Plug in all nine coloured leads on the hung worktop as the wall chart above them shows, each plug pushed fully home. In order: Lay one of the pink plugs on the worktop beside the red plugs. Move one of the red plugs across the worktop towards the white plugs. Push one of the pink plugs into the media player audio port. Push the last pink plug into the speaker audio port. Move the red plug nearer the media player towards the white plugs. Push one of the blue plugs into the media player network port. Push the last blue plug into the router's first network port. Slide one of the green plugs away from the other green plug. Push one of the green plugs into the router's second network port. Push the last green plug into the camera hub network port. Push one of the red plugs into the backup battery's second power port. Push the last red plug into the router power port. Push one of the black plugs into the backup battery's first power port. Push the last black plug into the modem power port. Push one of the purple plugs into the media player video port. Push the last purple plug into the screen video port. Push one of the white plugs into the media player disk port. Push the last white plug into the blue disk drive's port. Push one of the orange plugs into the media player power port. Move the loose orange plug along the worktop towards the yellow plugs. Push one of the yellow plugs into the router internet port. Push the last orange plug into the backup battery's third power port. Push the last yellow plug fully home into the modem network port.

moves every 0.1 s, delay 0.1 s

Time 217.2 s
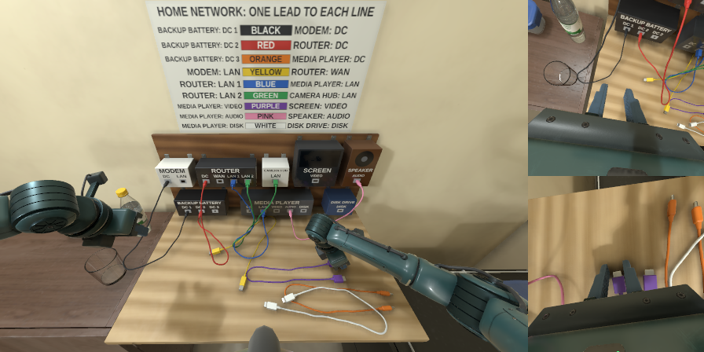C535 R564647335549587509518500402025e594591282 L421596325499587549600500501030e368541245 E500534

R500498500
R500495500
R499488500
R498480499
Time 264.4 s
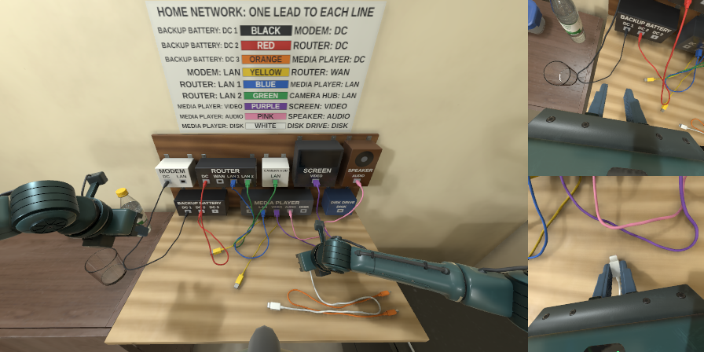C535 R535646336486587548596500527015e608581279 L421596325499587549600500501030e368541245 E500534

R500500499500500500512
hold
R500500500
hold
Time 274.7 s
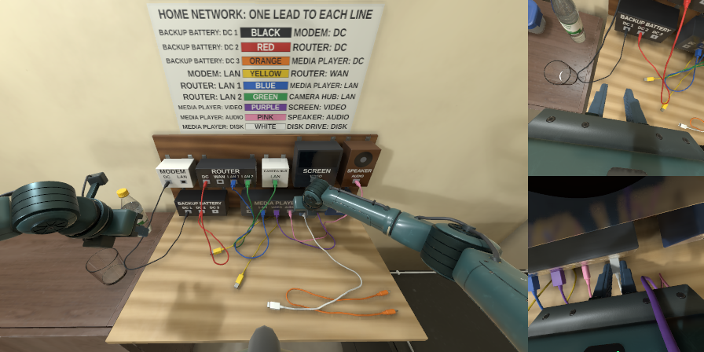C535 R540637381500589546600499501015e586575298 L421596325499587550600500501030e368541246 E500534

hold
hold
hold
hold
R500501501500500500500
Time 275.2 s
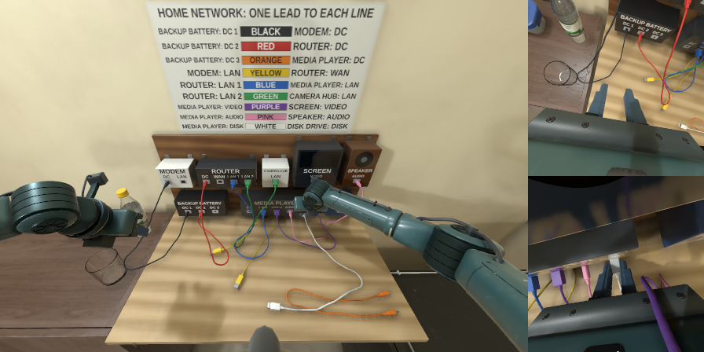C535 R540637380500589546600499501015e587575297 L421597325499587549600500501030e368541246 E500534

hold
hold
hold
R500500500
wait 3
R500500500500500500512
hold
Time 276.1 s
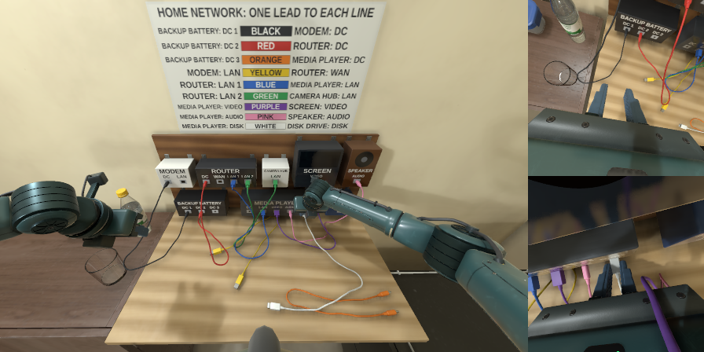C535 R540637380500589546600499501015e587575297 L421597325499587549600500501030e368541245 E500534

hold
hold
hold
R500496498501500500500
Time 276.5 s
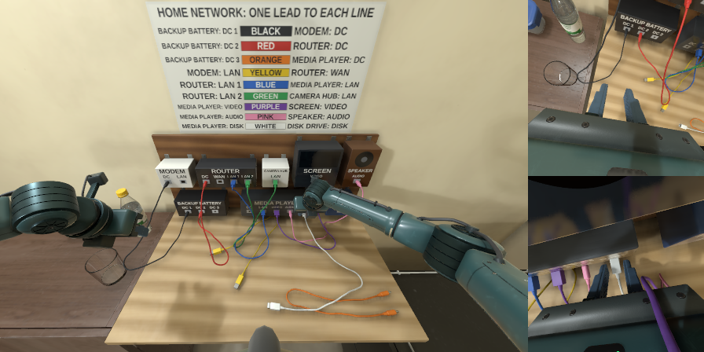C535 R540637380500589546600499501027e587575297 L421597325499587549600500501030e368541245 E500534

R500491494502500501500
R501481486
R501472478501500500500
R500464471
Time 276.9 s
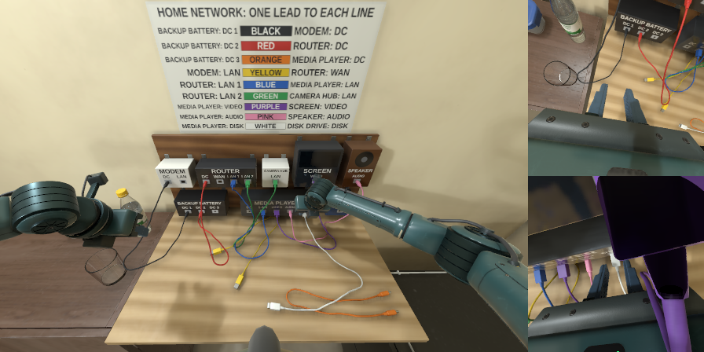C535 R540631375499588548600500501027e591574295 L421597325499587549600500501030e368541245 E500534

R500462465500500500503
R499468458500499500500e525488488
R497477453499497500500e525490486
R492490455499491500500
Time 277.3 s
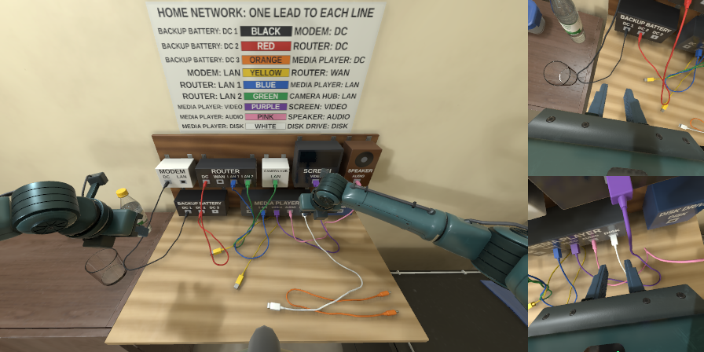C535 R540617360499587549600500503030e602570291 L421597325499587549600500501030e368541245 E500534

R488500463500485500500
R485507470500481500500
R484508475500481500500
R484508478500481500500
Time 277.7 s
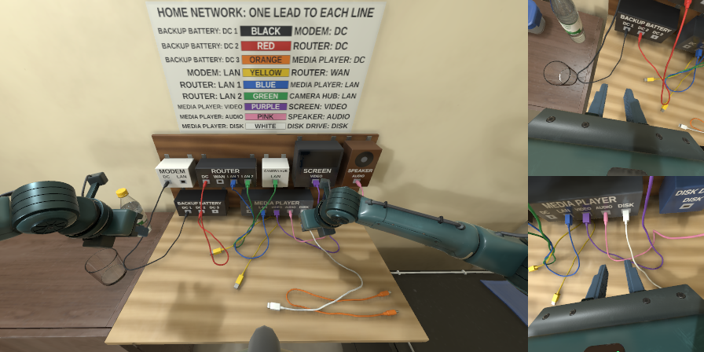C535 R536616346490587548598500521030e609569286 L421597325499587549600500501030e368541245 E500534

R484509479500480500500
R484509479500481500500
R485509478500481500500
R485508479500481500500
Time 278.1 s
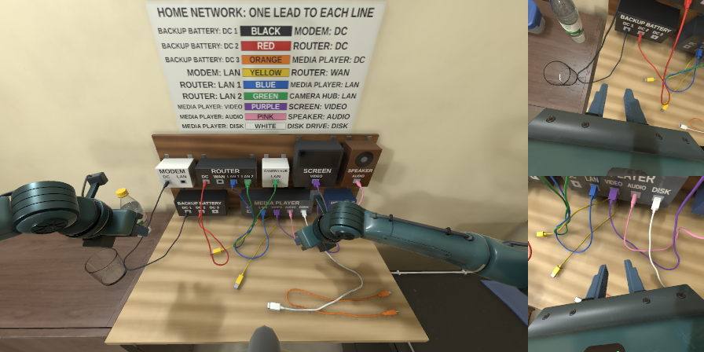C535 R528620335475587543586500550030e611570283 L421597325499587549600500501030e368541245 E500534

R485508479500481500500
R484508479500481500500e501498500
R485508479500481500500
R485509478500481500500
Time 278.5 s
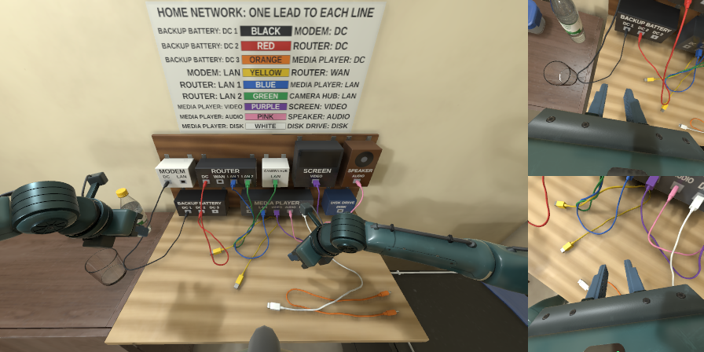C535 R522624326464587534569500572030e612571282 L421597325499587549600500501030e368541245 E500534

R485509477499481500500
R485509478499481501500
R486510478500481500500
R486512477500481500500
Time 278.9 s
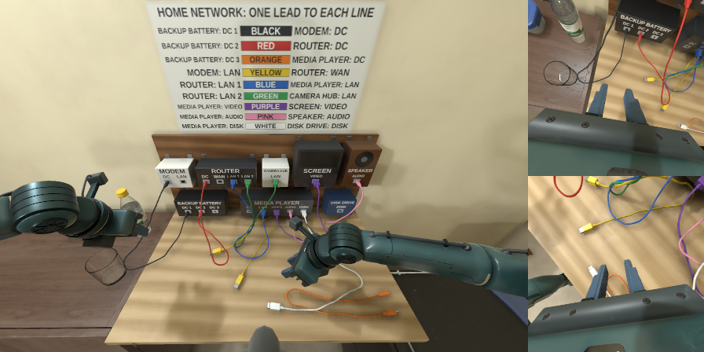C535 R516628317456587523546500589030e611571282 L421597325499587549600500501030e368541245 E500534

R486515476500481500500
R487520477500483501500
R488523478500485501500
R492520484500489500500
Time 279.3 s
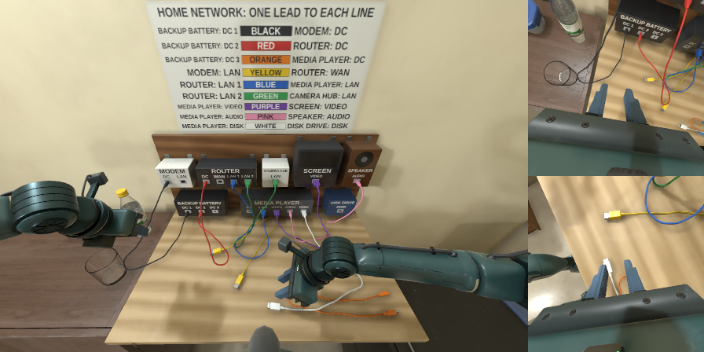C535 R510635307451587511521500598030e609574283 L421597325499587549600500501030e368541245 E500534

R496515491500494500500
R499508495500497500500
hold
R500500500
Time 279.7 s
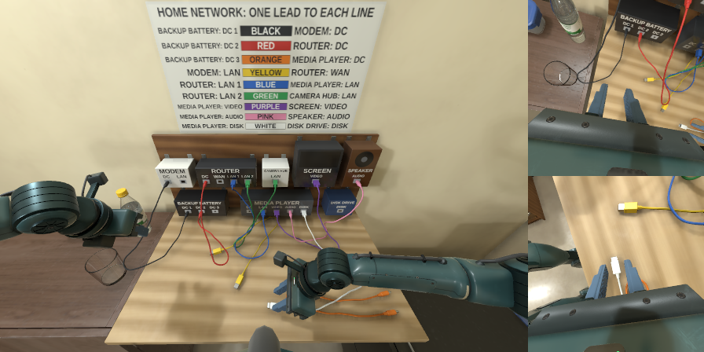C535 R509640303450586506513500599030e607577282 L421597325499587549600500501030e368541245 E500534

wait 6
R500500501
hold
R499499501
hold
hold
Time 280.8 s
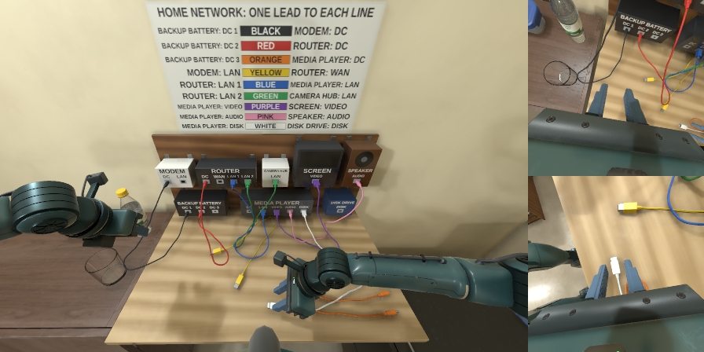C535 R508640303450587506513500599030e607577283 L421597325499587549600500501030e368541245 E500534

R500504498500499500497
R500508497
R500512497
R500514499
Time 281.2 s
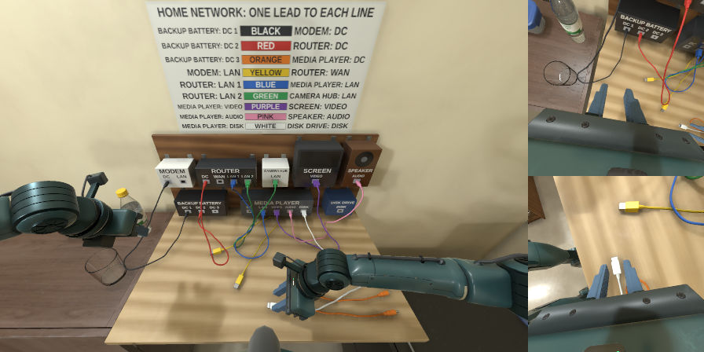C535 R508641303450587506512500599027e607577282 L421597325499587549600500501030e368541245 E500534

R500514499
R500511500
R500507500e498500502
R500505500
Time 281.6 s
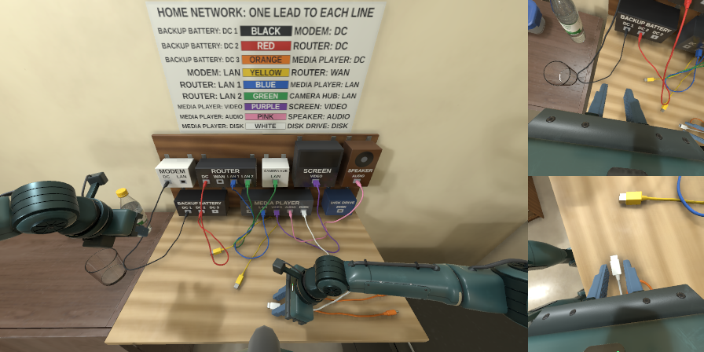C535 R508647302450587506512500599027e606580282 L421597325499587549600500501030e368541245 E500534

R500503500
hold
R500503500500500499473
hold
hold
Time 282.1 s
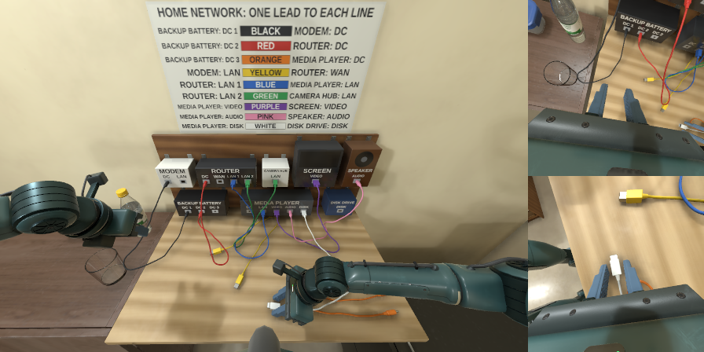C535 R508647302450586506512500599027e606579282 L421597325499587549600500501030e368541246 E500534

hold
hold
hold
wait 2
R500497502
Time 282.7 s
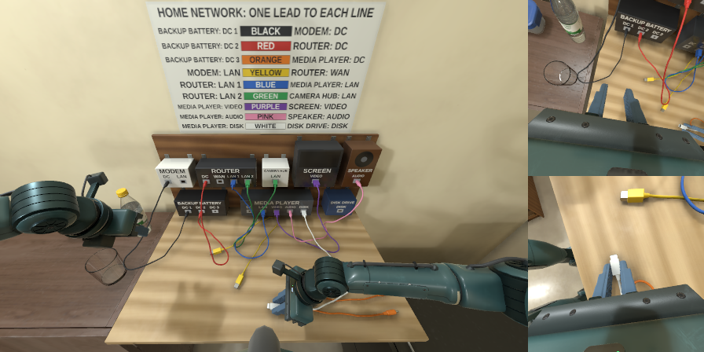C535 R508647302450587505512500599015e606579283 L421596325499587549600500501030e368541246 E500534

R501490503
R506479507500504501500
R514473513500509501500
R524476519500513500500
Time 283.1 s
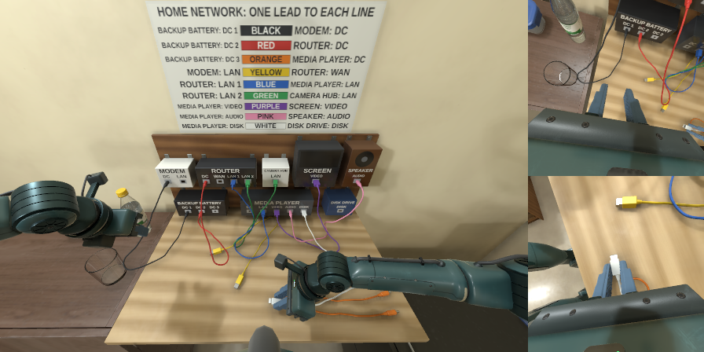C535 R510642304450586508516500599015e607577282 L421597325499587549600500501030e368541245 E500534

R530483523500517500500
R533491523500519500500
R533494523500519500500
R533496522500519500500
